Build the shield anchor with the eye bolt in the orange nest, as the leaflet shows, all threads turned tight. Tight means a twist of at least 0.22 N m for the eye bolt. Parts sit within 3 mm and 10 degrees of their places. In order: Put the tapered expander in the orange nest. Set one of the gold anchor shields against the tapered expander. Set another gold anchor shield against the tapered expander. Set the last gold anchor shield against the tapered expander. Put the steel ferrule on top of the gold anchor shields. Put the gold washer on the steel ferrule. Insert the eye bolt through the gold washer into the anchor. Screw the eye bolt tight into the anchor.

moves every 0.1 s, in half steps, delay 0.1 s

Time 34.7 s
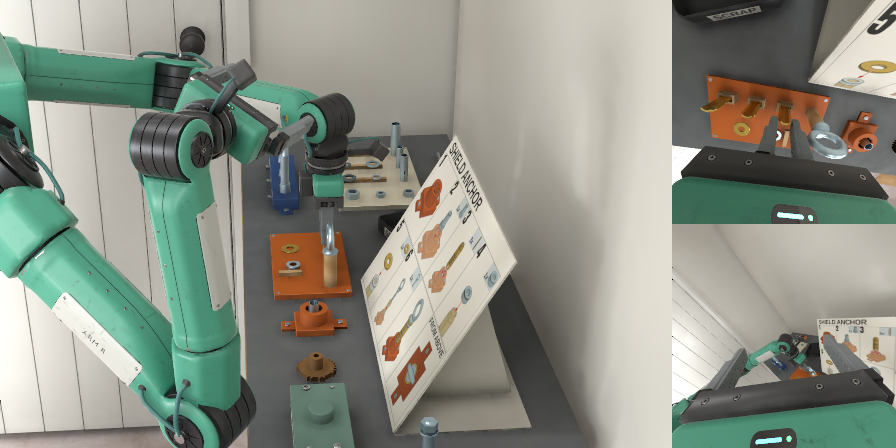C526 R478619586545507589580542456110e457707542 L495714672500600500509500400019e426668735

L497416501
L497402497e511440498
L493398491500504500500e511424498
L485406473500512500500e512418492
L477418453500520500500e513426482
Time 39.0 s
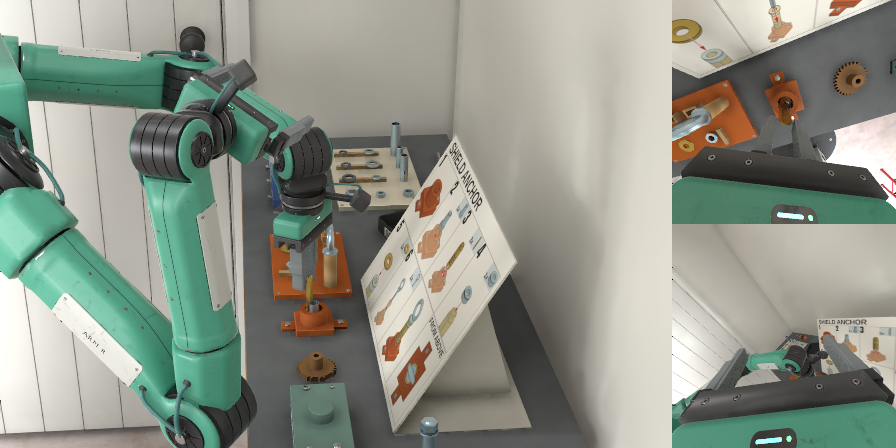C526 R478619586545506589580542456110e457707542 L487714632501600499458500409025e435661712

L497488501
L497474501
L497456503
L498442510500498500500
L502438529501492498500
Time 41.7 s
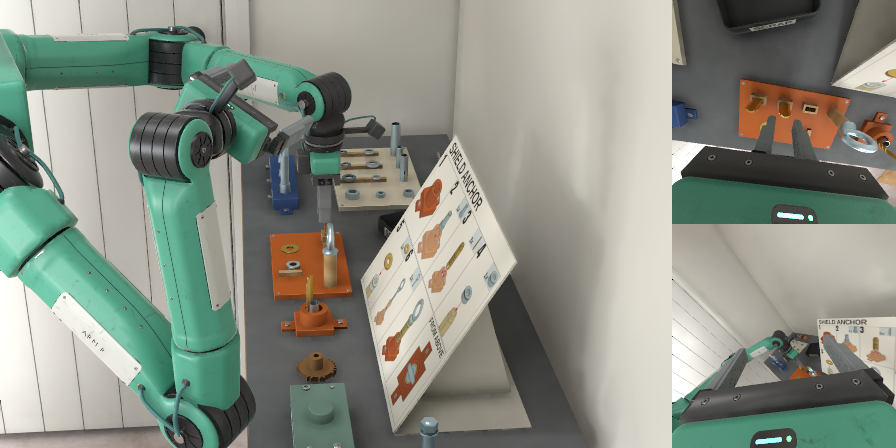C526 R478619586545506589580542456110e457707542 L494713685500600500509500400025e422661745

L499518502
L497512501
hold
hold
L497498501500500500496
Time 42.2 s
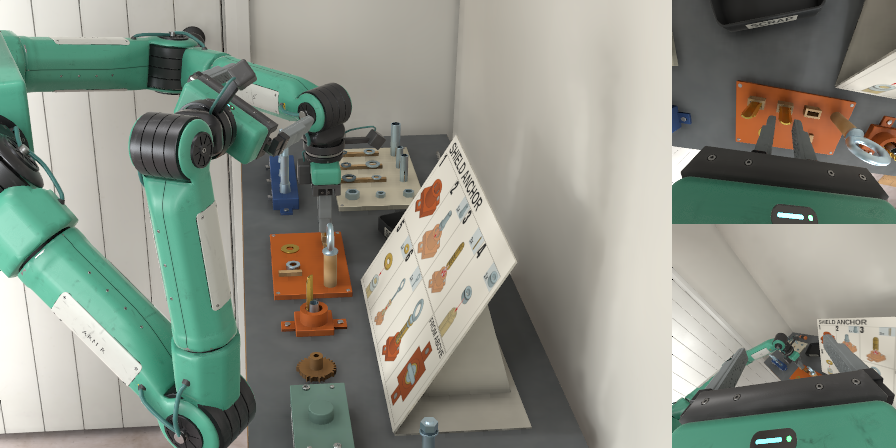C526 R478619586545506589580542456110e457707542 L494716685500600500509500400025e422662745

hold
L498498499500500500496
hold
L497498501500500500496
hold
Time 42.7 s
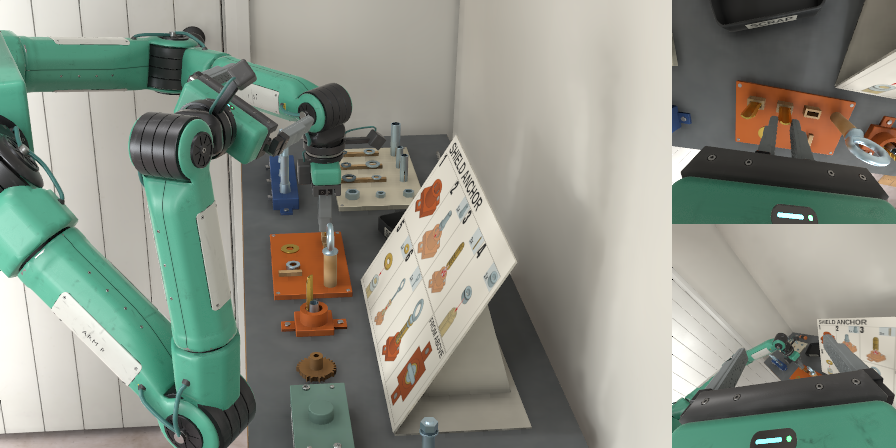C526 R478619586545506589580542456110e457707542 L494716685500600500509500400019e422662745

L497498501498500499496
hold
hold
L497484501
L497466501
L497442501
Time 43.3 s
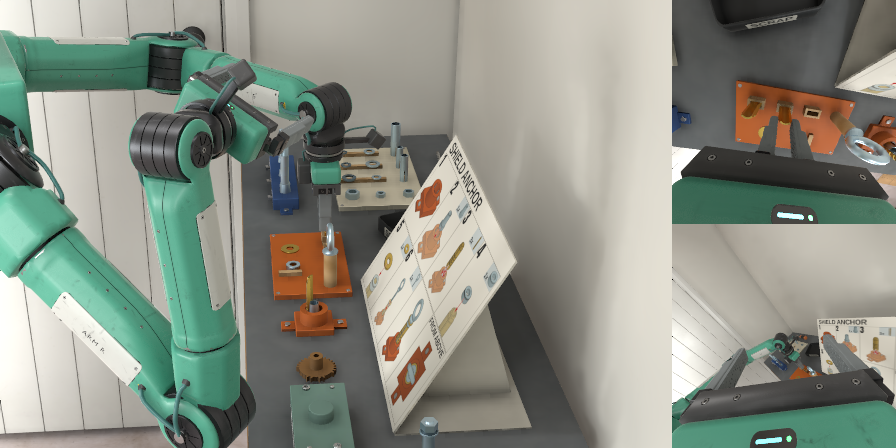C526 R478619586545507589580542456110e457707542 L494714685500600500509500400019e422661745

L498422499500498500500
L497410492502494501500
L496406481500488500500
L495414462500474500500
L496428443500458500500
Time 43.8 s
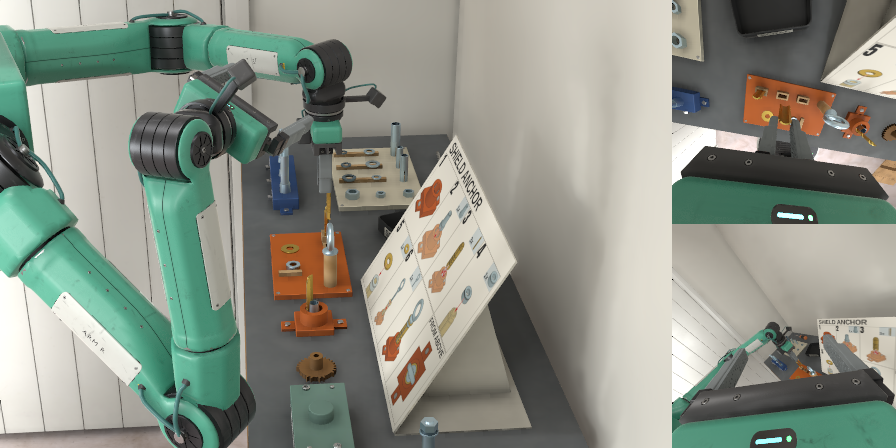C526 R478619586545506589580542456110e457707542 L494693682500600500516500401019e425650743

L494450419500444500500
L494470402500432500500
L494486393500426500500
L493494388501424498500
L493498388501422498500
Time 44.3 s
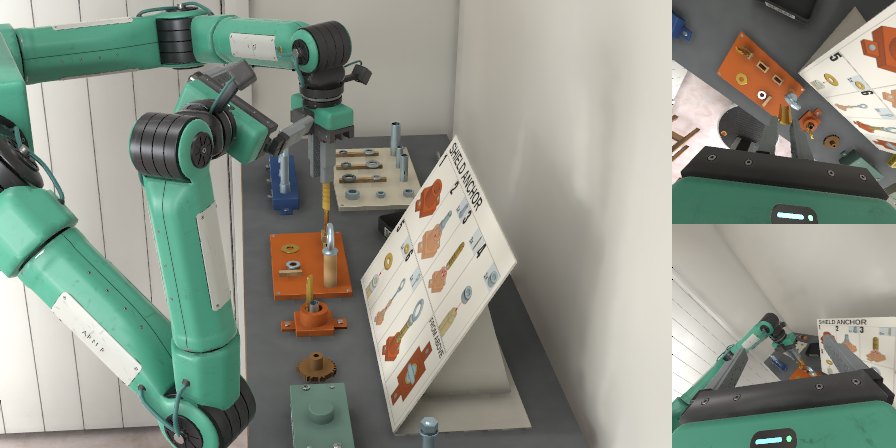C526 R478619586545507589580542456110e457707542 L493683657500600501569500428019e433645724

L492500390500422500500e523488412
L493506395500426500500e517480415
L494516404500432500500e515486416
L494528419500444500500e511508425
Re499504502 L493544440500456500500e507526443
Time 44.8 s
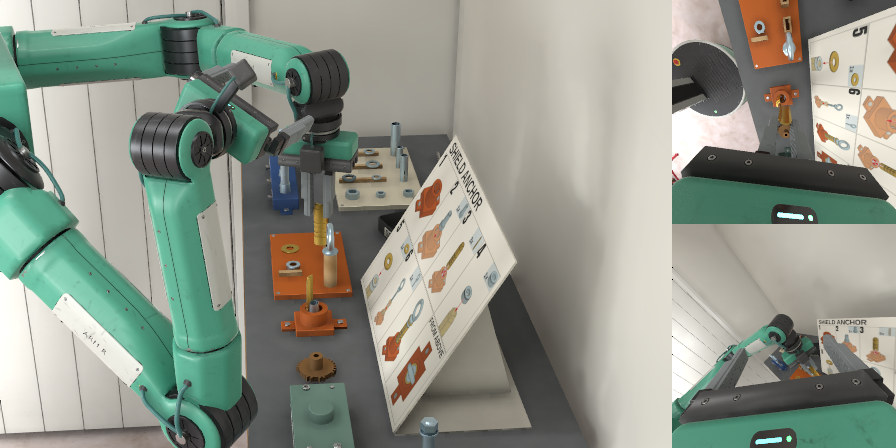C526 R478619586545506589580542456110e457707542 L492686628500600502599500487019e438643701

L496554460501470498500
L498558478501482498500
L498552489498490499500
L495548496
L496534499
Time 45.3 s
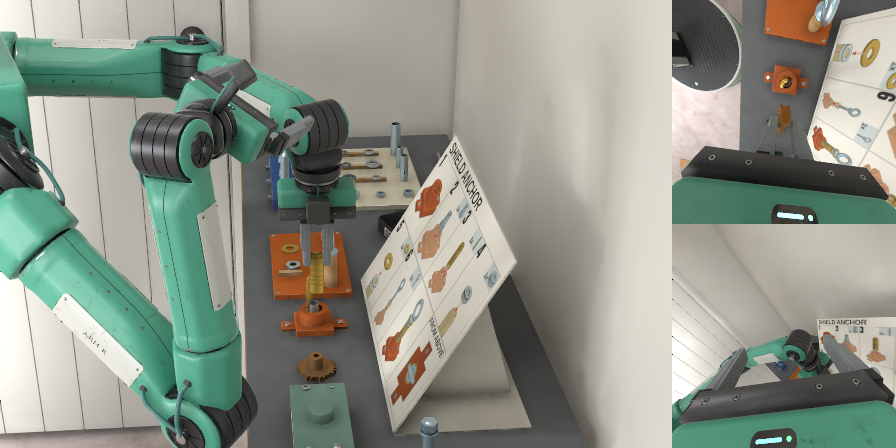C526 R478619586545506589580542456110e457707541 L492701619500600502600500509019e438651696

L497520501
L497508501
hold
L497498501
hold
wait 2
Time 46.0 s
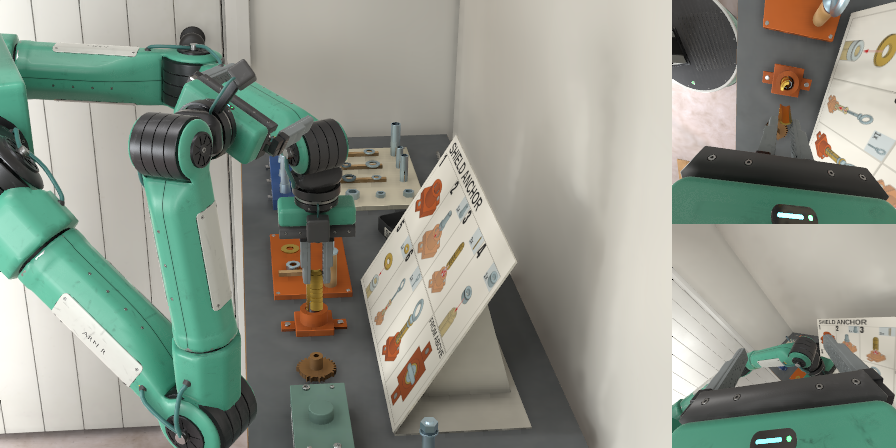C526 R478619586545506589580542456110e457707542 L492706619500600502600500508019e438652696

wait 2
L495500507
L495502513
L493508523502498501500
L493512529
L494516528
L494518521503500499500
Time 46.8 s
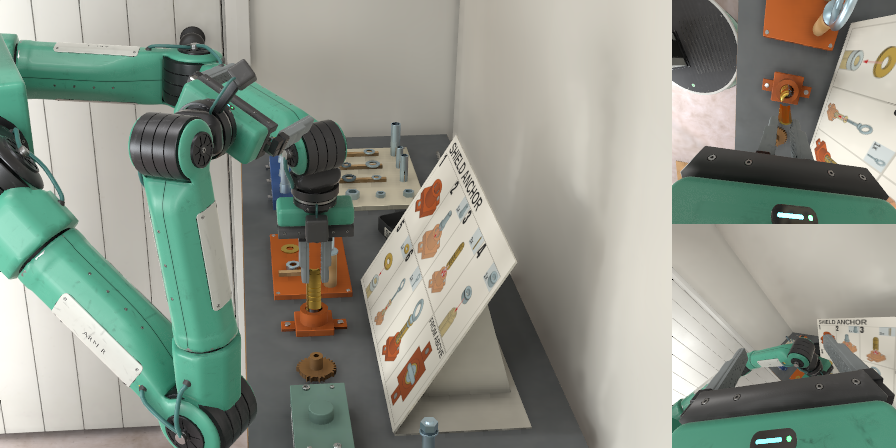C526 R478619586545506589580542456110e457707542 L491708624500600502600500509019e438654701

L493520512
L496520505500500500500
L499516504
L499510504
L497506501498500499500
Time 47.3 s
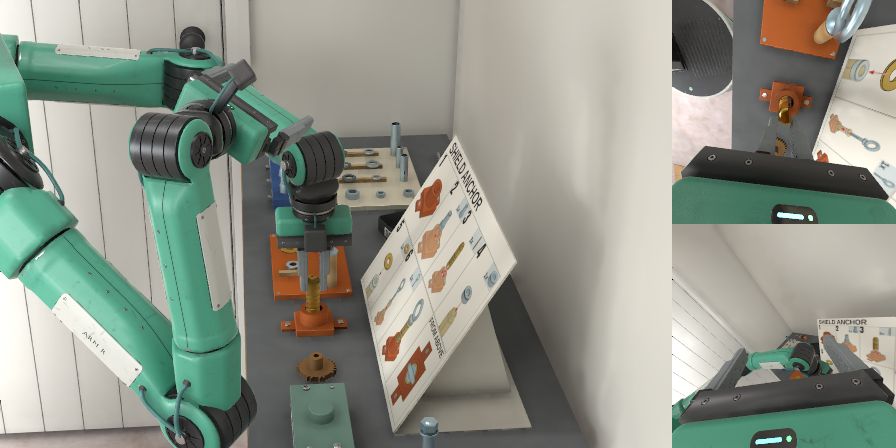C526 R478619586545506589580542456110e457707542 L491714627500600503600500509019e437657702

hold
L497500501
hold
hold
hold
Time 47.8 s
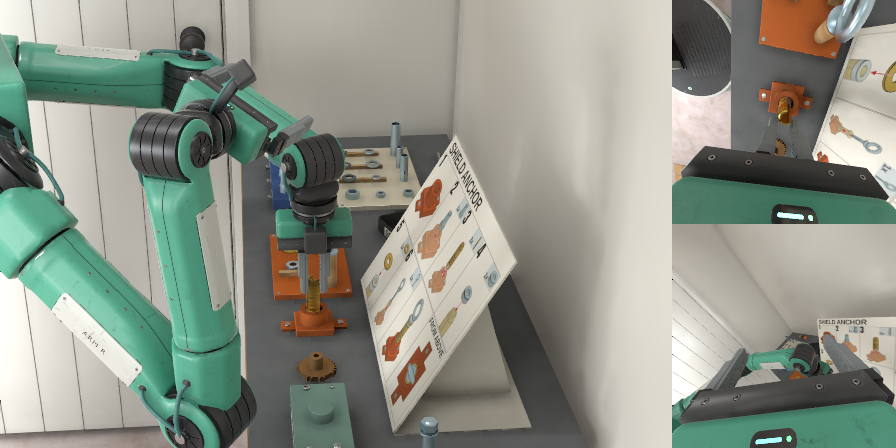C526 R478619586545506589580542456110e457707542 L491714627500600502600500509019e437657703

L497500501500500500510
L497500501500500500506
hold
hold
hold
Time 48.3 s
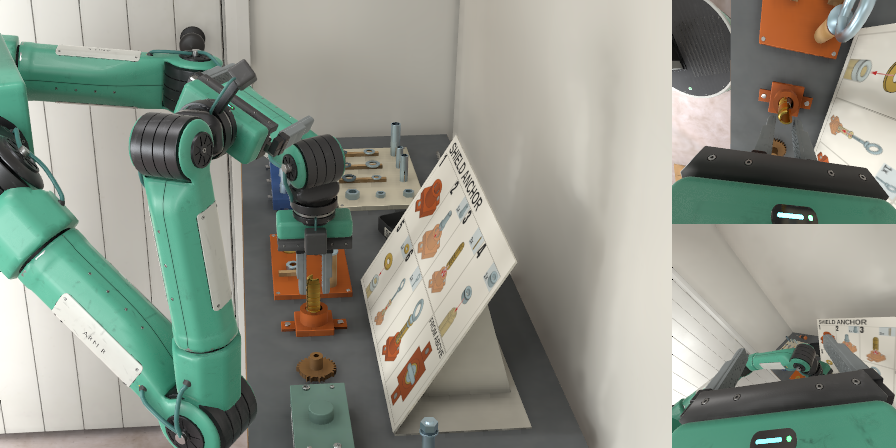C526 R478619586545506589580542456110e457707542 L491714627500600502600500509025e437657703

hold
L497488501
L497474503
L496454505498502499500
L498440512498506499500
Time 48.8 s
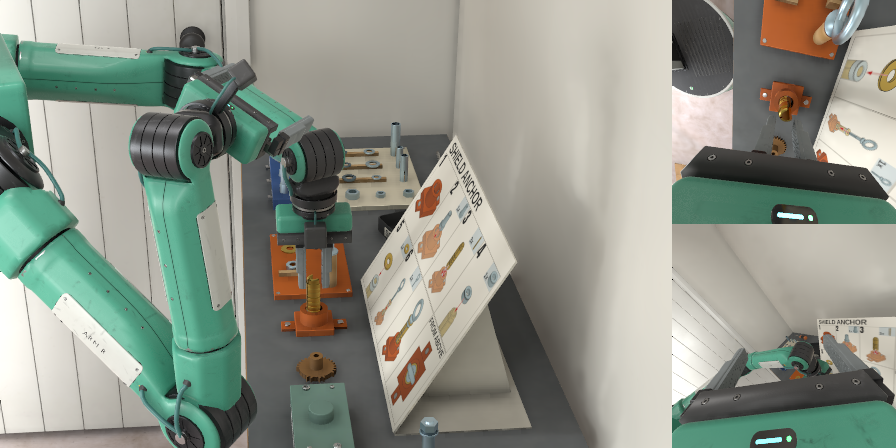C526 R478619586545506589580542456110e457707542 L491709627500600502600500508025e438654704

L498442533500520500500
L498452555500536500500
L500470584498552499500
L501482605498564499500
L501492611500570500500
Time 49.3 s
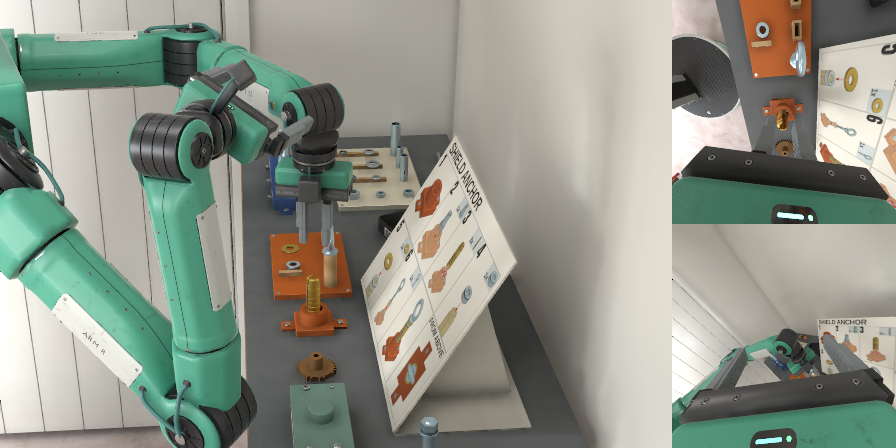C526 R478619586545506589580542456110e457707542 L491699645501600501595500470025e435649720

L499496611500572500500
L499498609500572500500
L501500611500570500500
L499504611500570500500
L500508607500568500500
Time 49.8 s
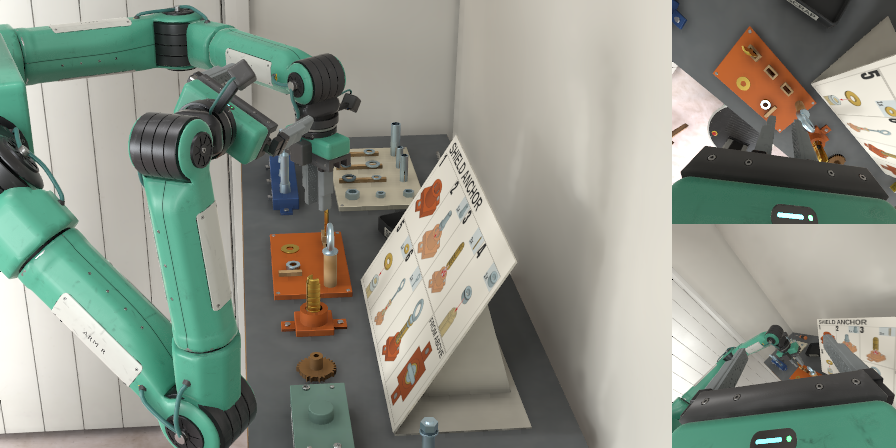C526 R478619586545506589580542456110e457707542 L492699675501600500556500417025e425649742

L500518596500562500500
L501528588502556501500
L500538568502546501500
L499542549500532500500
L496536526500516500500
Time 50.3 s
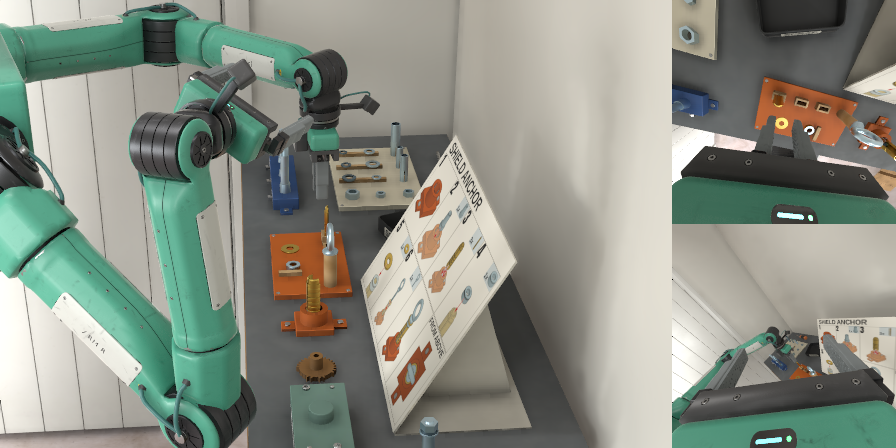C526 R478619586545506589580542456110e457707541 L492708696500600500512500401025e418652753

L498522510500506500500
L499508502
hold
hold
hold
L497504501
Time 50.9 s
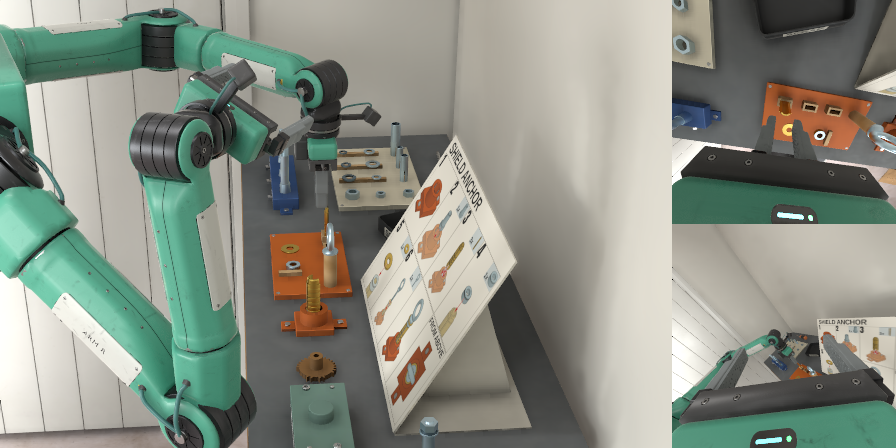C526 R478619586545506589580542456110e457707542 L493711697500600500509500400025e417654753

L499510502
L500518500
L500522500
L499520502
L499512502
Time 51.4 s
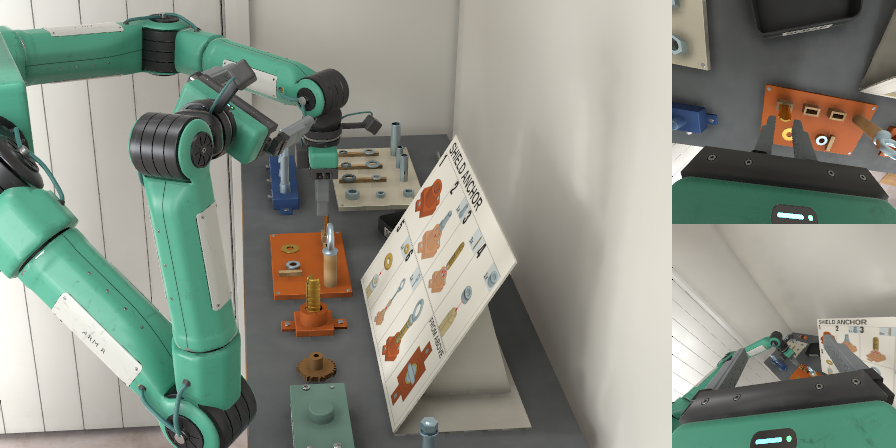C526 R478619586545506589580542456110e457707542 L493716698500600500509500400025e417656753

L497504501
hold
L497498501501500498496
hold
L497498501500500500496
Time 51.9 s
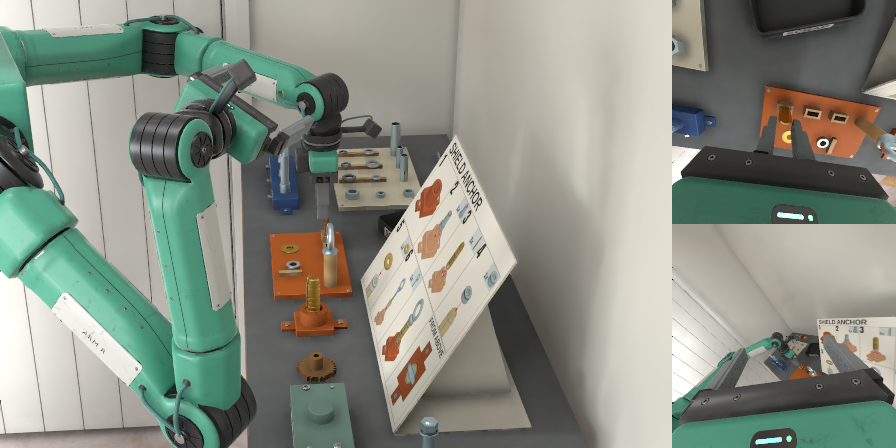C526 R478619586545506589580542456110e457707541 L493716698500600501509500400021e417657753

hold
L498498499498500499496
hold
L497498501500500500496
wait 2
L497488501
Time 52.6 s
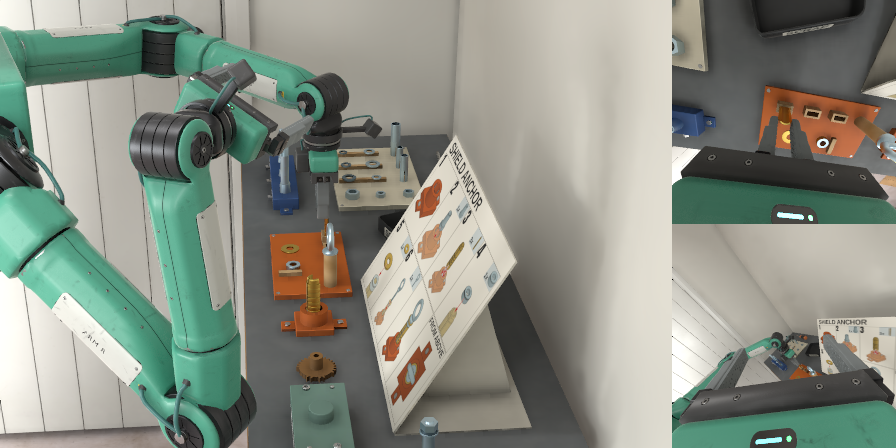C526 R478619586545506589580542456110e457707541 L493716698500600500509500400019e417657753

L497474501
L496456500500502500500
L497440497500506500500
L499430485500520500500
L501426470500538500500
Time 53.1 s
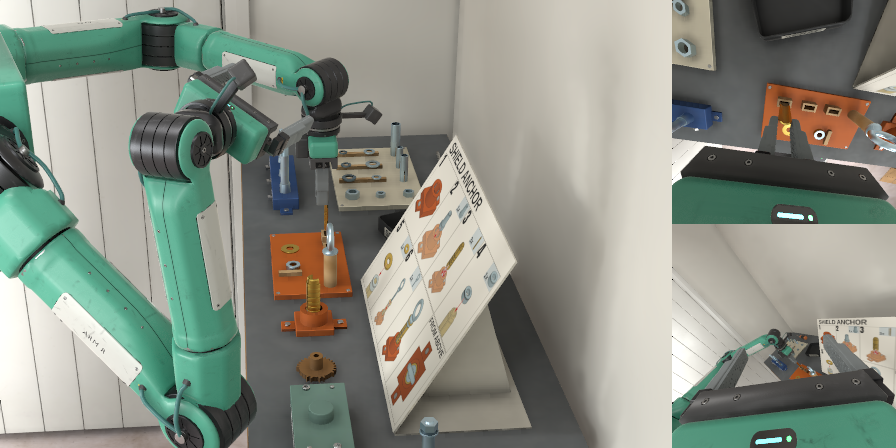C526 R478619586545506589580542456110e457707542 L493706697500600500505500400019e418651752

L505426448500564500500
L507428432501586498500
L506436423500598500500
L506444421500602500500
L506456421498602499500
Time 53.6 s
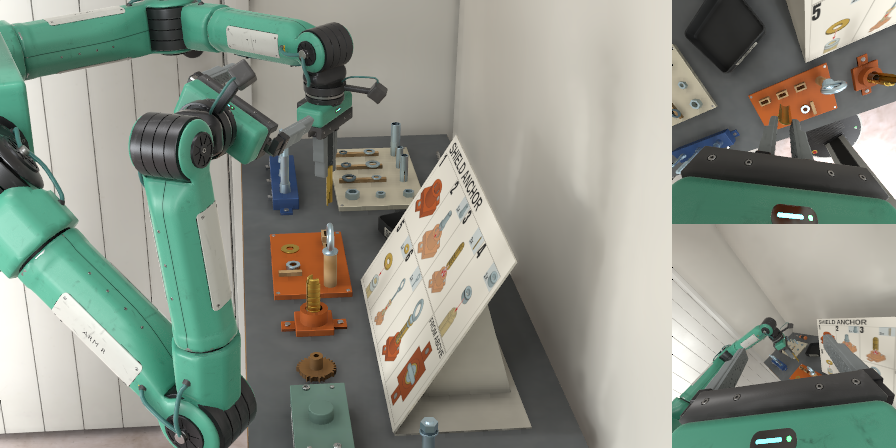C526 R478619586545506589580542456110e457707541 L495688680500600500438500422019e426641740

L507466419498602499500
L507482419499602497500
L507500419499604497500
L506522421498602499500
L507540426500596500500
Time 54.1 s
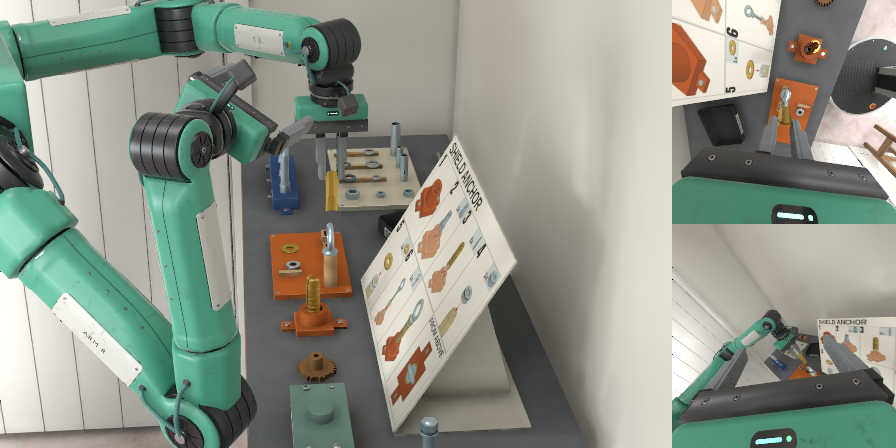C526 R478619586545506589580542456110e457707542 L498683657500600499400500508019e433640723

L507556432498590499500
L504566438498582499500
L503568448498570499500
L501562458498554499500
L501544475500534500500
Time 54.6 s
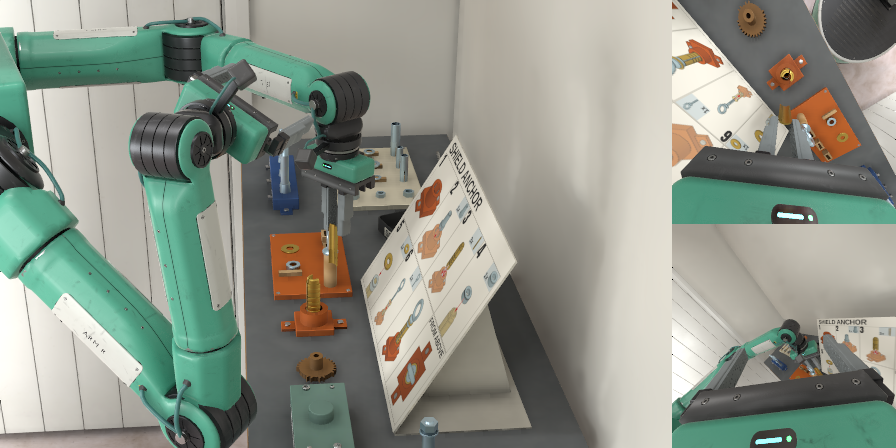C526 R478619586545507589580542456110e457707541 L500700640499600499433500575019e437649709

L498526489500516500500
L497510497
hold
L497498501500500500500
hold
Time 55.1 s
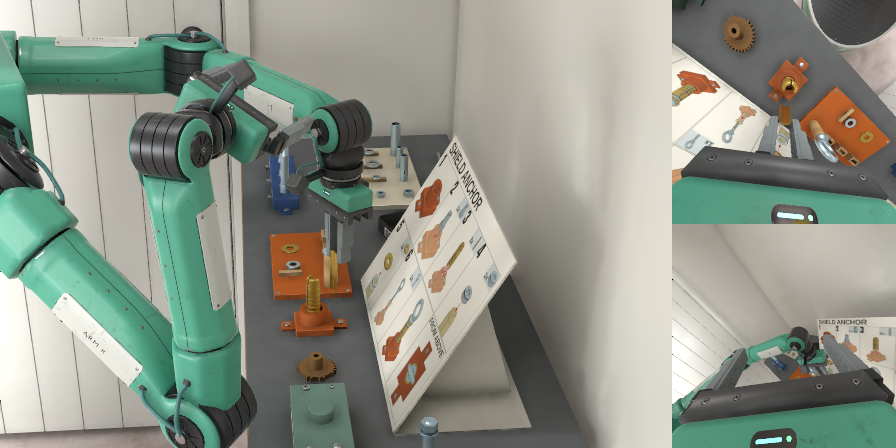C526 R478619586545506589580542456110e457707542 L500706637499600499442500582019e437651707

hold
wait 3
L492498499
L487502495
L479508488
L474512484
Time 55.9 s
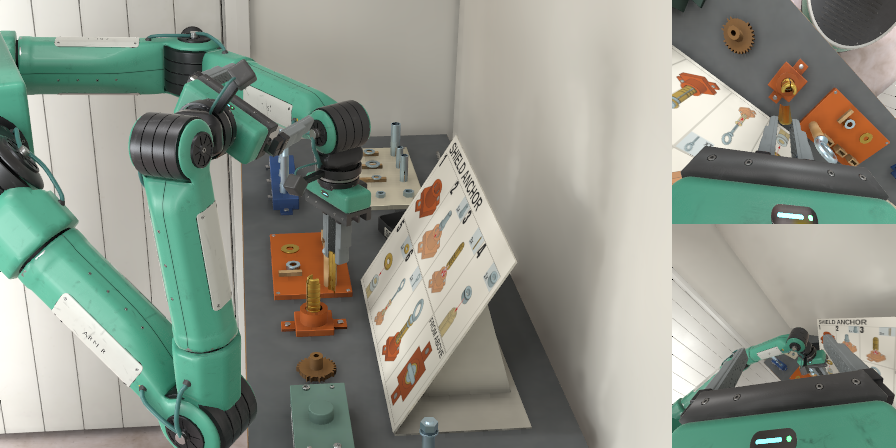C526 R478619586545506589580542456110e457707542 L499706636499600499442500582019e437651707

L475516486
L478518490
L488518493
L493518497
L496516500
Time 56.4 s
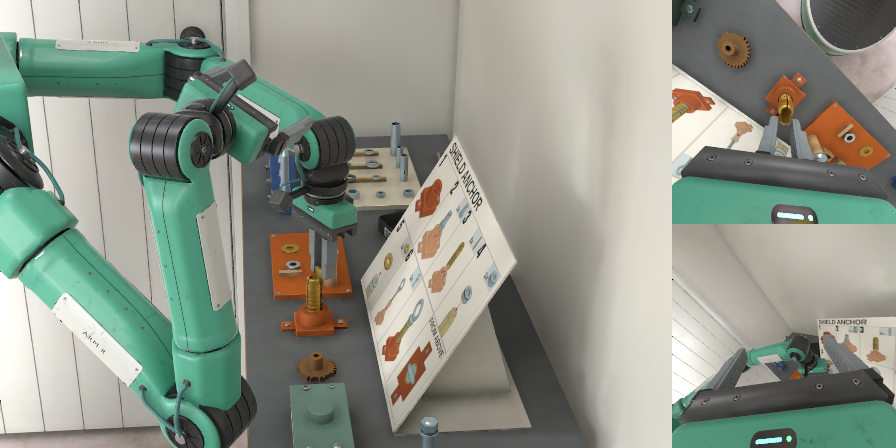C526 R478619586545506589580542456110e457707542 L494711633499600499442500582019e437654708

L497514501
L497508501501500498500
hold
hold
L497500501
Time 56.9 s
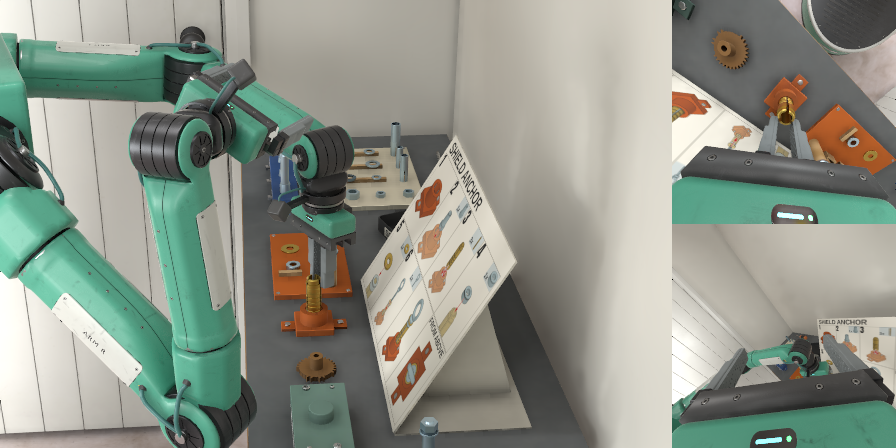C526 R478619586545506589580542456110e457707542 L494714633499600499442500582019e437655708

hold
hold
hold
hold
L497500501500500500510
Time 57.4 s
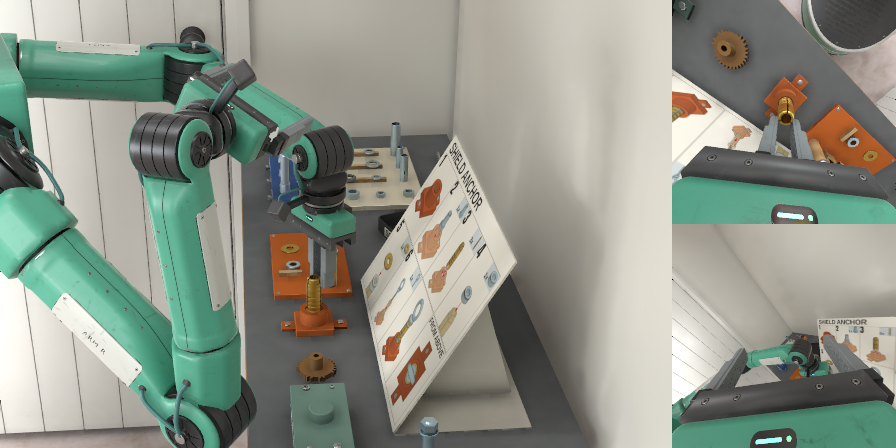C526 R478619586545506589580542456110e457707542 L494714633499600499442500582019e437655708

L497500501500500500506
hold
hold
hold
hold
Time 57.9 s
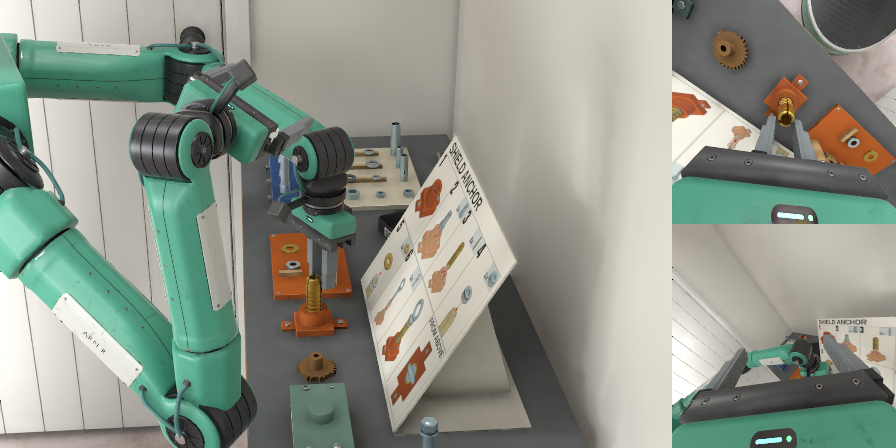C526 R478619586545506589580542456110e457707542 L494714633499600499442500582025e437655708

hold
hold
hold
hold
L497486501
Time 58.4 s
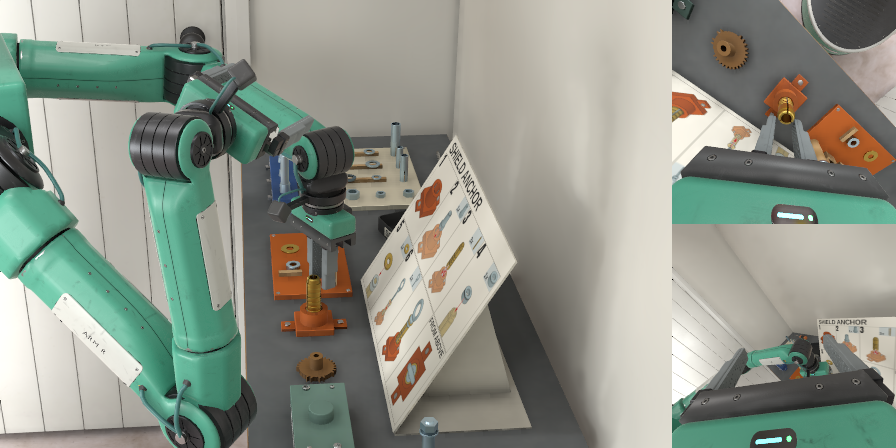C526 R478619586545506589580542456110e457707542 L494714633499600499442500582025e437655708

L497470501
L495450507499496502500
L490438515496488505500
L481444540486468514500
L470460563476446523500
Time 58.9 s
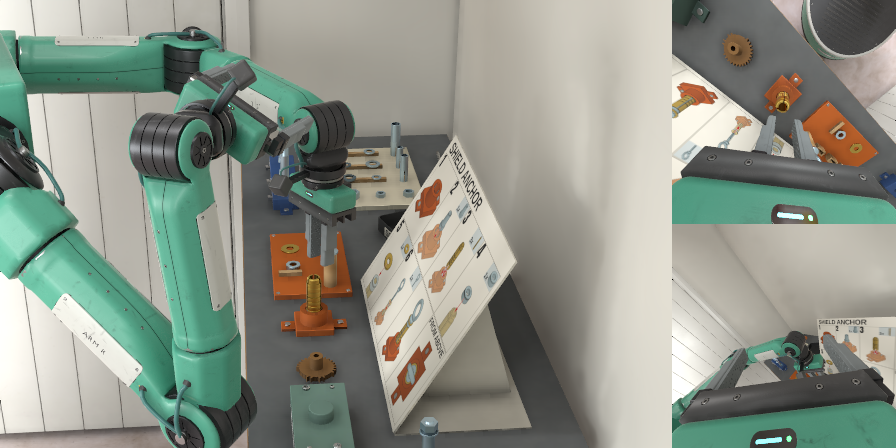C526 R478619585545506589580542456110e457707542 L492702637495600494433500574025e436651713

L463480586465428525500
L462498595458418525508
L467516592454420519500
L471534583456428513500
L478554569463438507500
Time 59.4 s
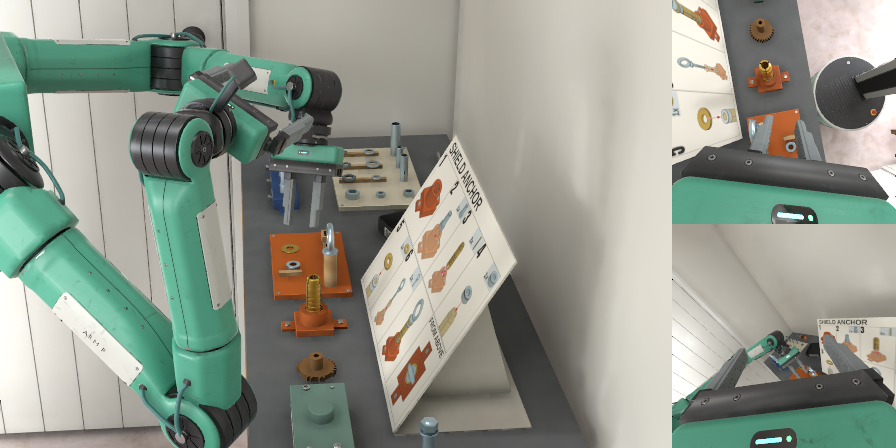C526 R478619586545507589580542456110e457707542 L483704660495588452401501512033e417667750

L485568556470450501500
L488572543477462498500
L492566531484472498500
L495546519492484499500
L496528509496494499500
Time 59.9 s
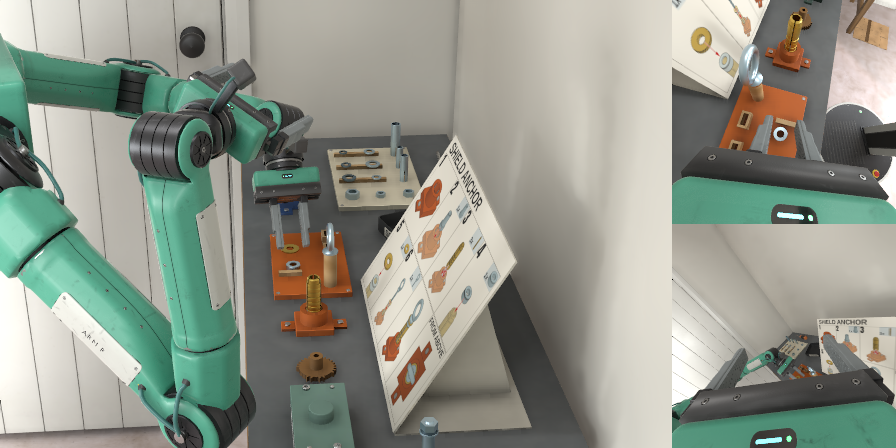C526 R478619586545507589580542456110e457707541 L481721671514577437402500479033e399683762

L497512501
hold
hold
L497504501
L498512499
L500520500
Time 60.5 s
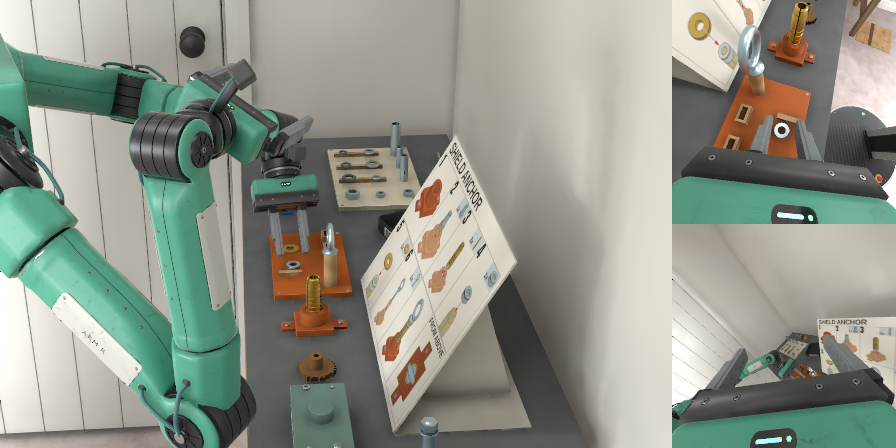C526 R478619586545506589580542456110e457707542 L481724671514576437402500478033e398685762

L499522502
L497518501
L497512501
hold
hold
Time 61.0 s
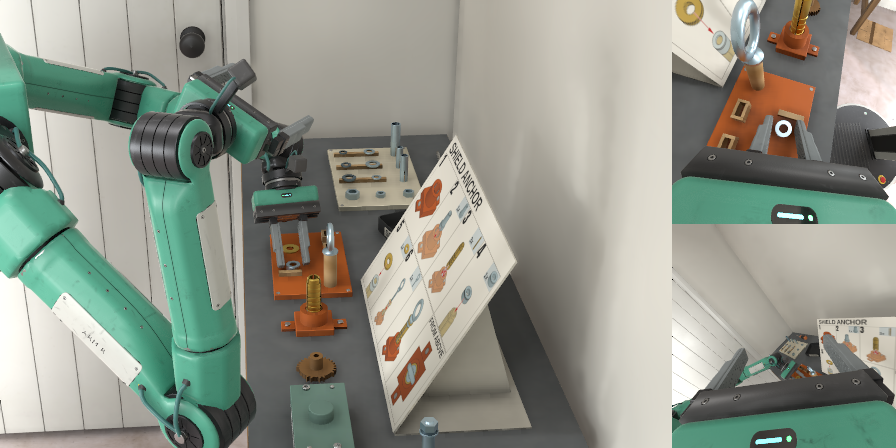C526 R478619586545506589580542456110e457707542 L481729671514576437402500478033e398687761

L498498499500500500494
hold
L497498501500500500494
hold
L497498501500500500494
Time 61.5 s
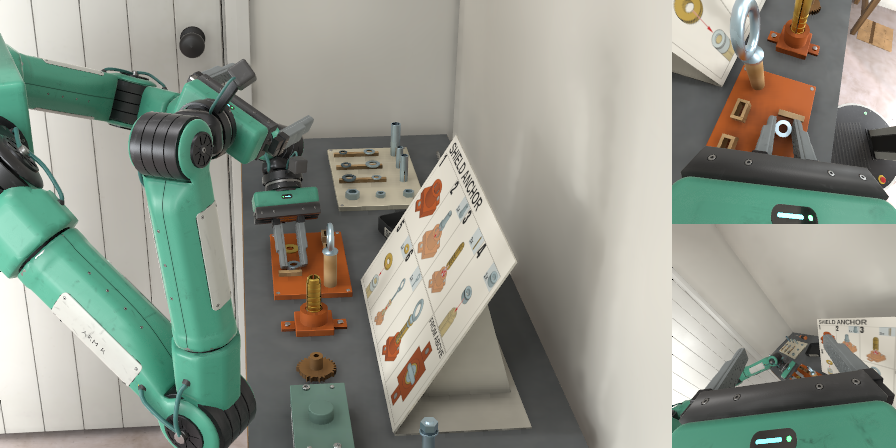C526 R478619586545506589580542456110e457707542 L481729671514576437402500478024e398687761

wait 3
L497490501
L498478499
L500462489500496500500
L501450475500492500500
L505444446500482500500
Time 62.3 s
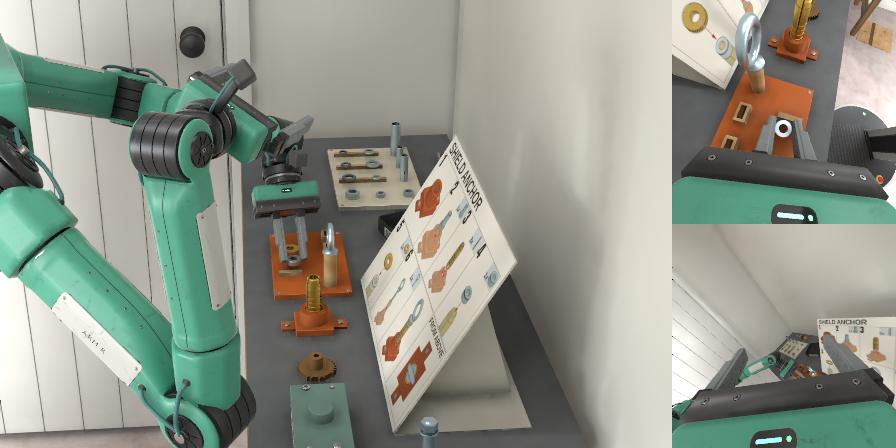C526 R478619586545507589580542456110e457707542 L482723670515576437403500476024e400684761

L511442421500472500500
L513444402500466500500
L516446397501464498500e557486445
L513454402499464497500
L510466418498468499500
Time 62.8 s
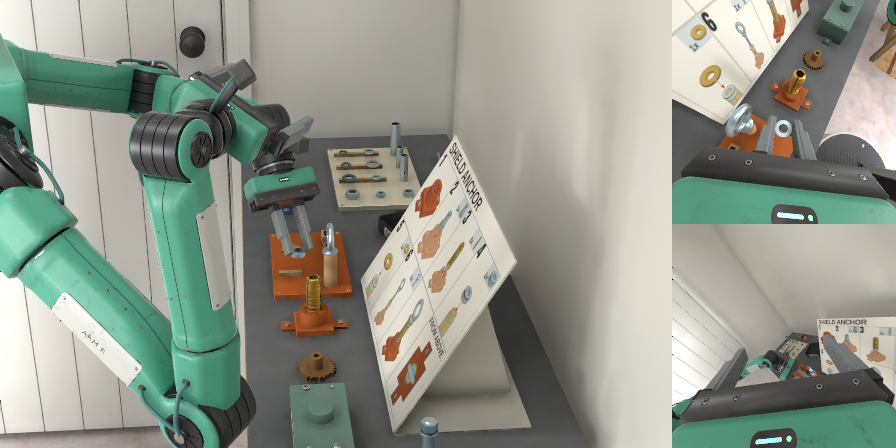C526 R478619586545506589580542456110e457707542 L485709646532577444413501451024e413679749

L506482445498478499500
L502496471500488500500
L500502489
hold
hold
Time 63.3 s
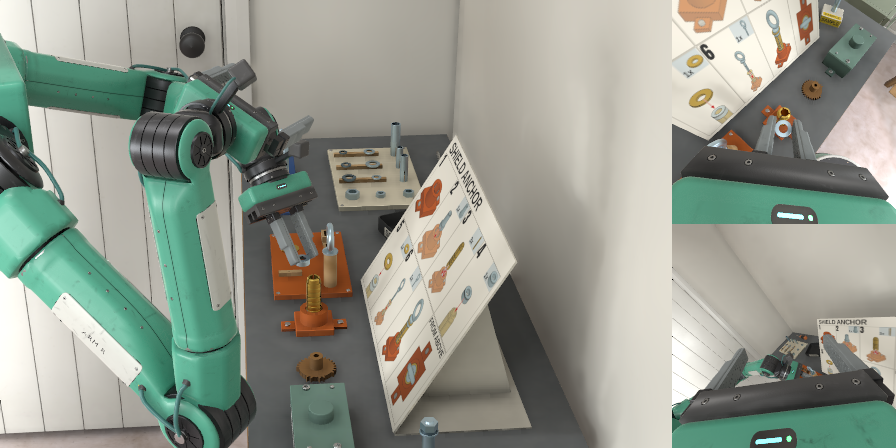C526 R478619586545507589580542456110e457707542 L487706635540576449421501439024e418679742

hold
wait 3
L501498496
L506500489
L512502481
L516504476498500499500
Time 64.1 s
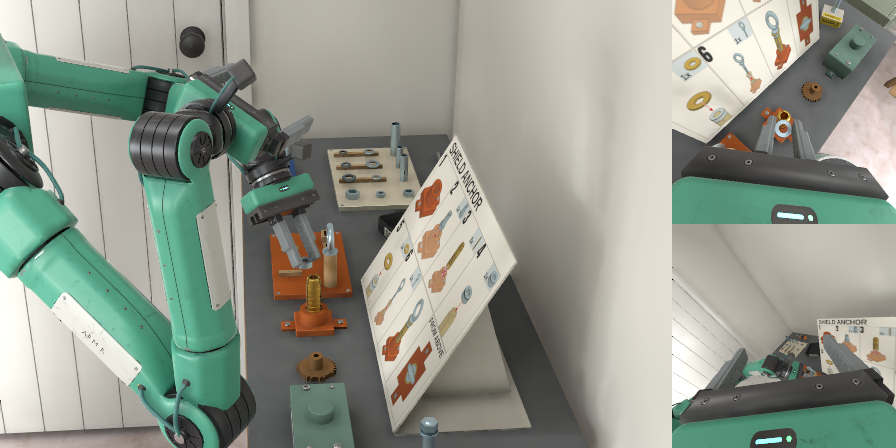C526 R478619586545507589580542456110e457707542 L489707633540576449421500439024e420679740

L515508478
L509512486
L503512493
L498512499
L497510501
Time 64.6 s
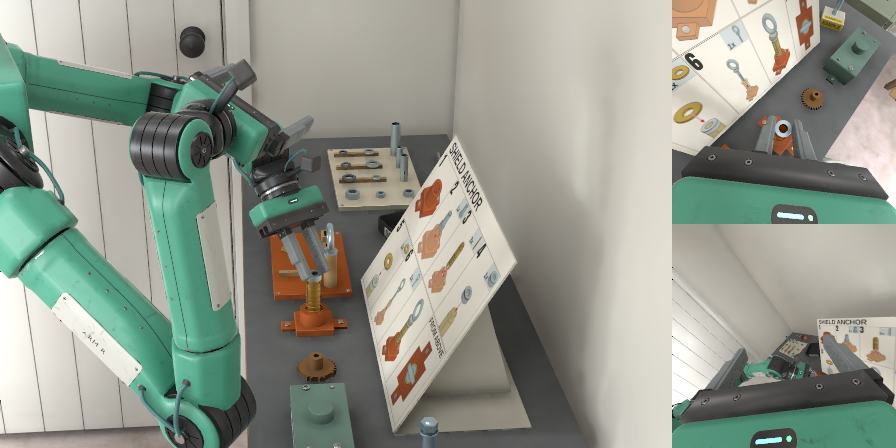C526 R478619586545506589580542456110e457707542 L492710629540576449421500439024e421681736

L497506501
hold
hold
L497500501500500500510
L497500501500500500509
hold
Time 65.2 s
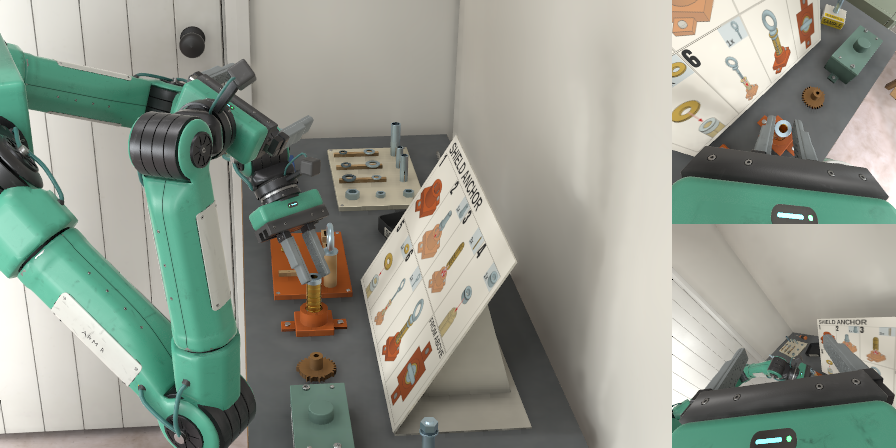C526 R478619586545506589580542456110e457707542 L491711629540576449421500439033e421682736

hold
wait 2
L497486501
L497472503
L497456507
L495444519500496500500
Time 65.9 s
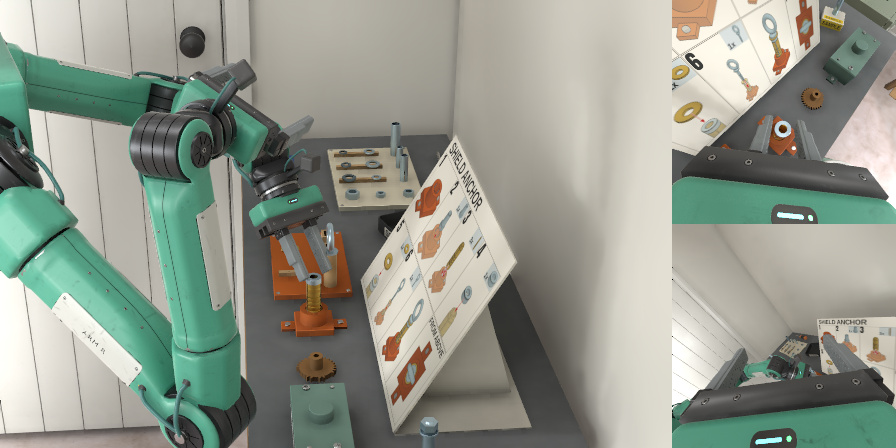C526 R478619586545506589580542456110e457707542 L491707629540576449421500439033e421679737

L489450545500488500500
L483468573500480500500
L480490597500474500500
L479508607500472500500
L478524609500472500500
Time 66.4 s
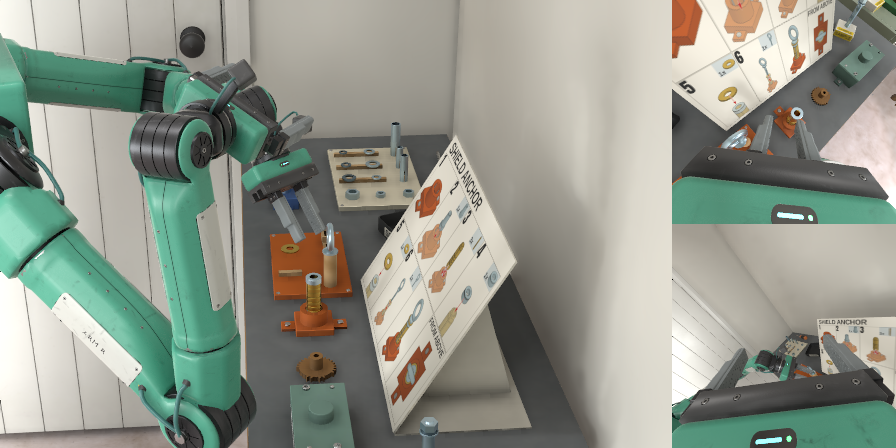C526 R478619586545506589580542456110e457707542 L488699647548576456432500427033e412677752

L479536606500472500507e435514565
L480544604500472500500
L480546597499474502500
L481550591502476501500
L481550583502478501500
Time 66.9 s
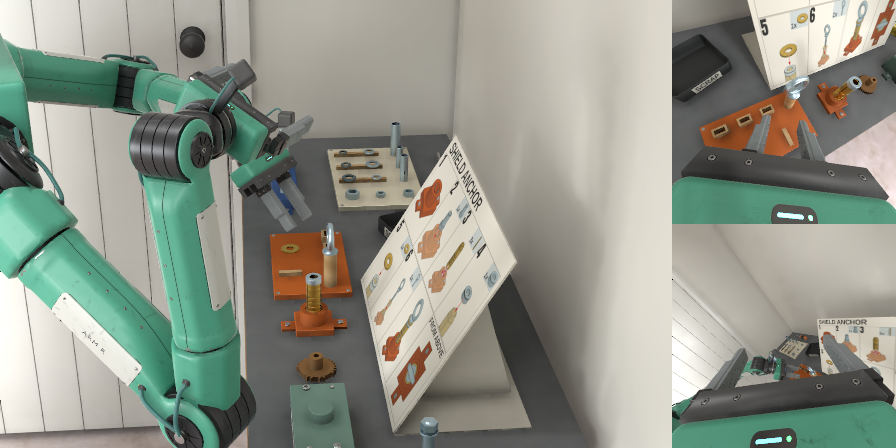C526 R478619586545506589580542456110e457707542 L483710675557576469453499412040e394682767

L485550569500482500500
L489546551500488500500
L493536529500492500500
L498522512
L497510503
